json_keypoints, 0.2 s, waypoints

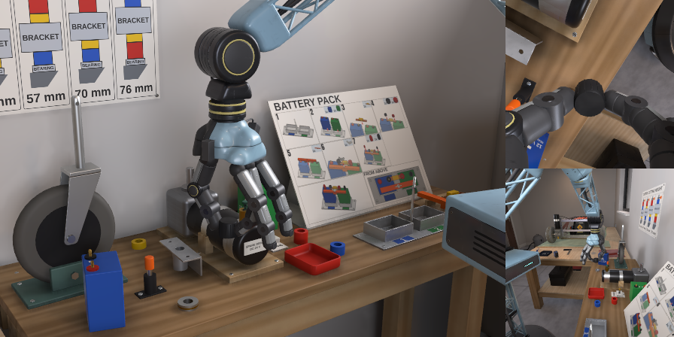R 440 460 900, 0 0 -100, -78 -63 0, 25, tips 0 -26 175, 30 94 176, 0 23 178, -30 95 176. Camera -509 786 1286, 89 -35 -28, -36 -93 1
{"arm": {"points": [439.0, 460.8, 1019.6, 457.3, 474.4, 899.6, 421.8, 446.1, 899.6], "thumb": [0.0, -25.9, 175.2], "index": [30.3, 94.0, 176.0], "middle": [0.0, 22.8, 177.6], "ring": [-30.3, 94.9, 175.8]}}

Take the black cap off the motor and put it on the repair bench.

{"arm": {"points": [435.2, 462.7, 960.6, 448.7, 470.9, 840.6, 422.6, 455.3, 840.5], "thumb": [0.0, -6.3, 167.4], "index": [30.3, 94.0, 175.9], "middle": [0.0, -7.3, 164.6], "ring": [-30.3, 95.6, 175.9]}}
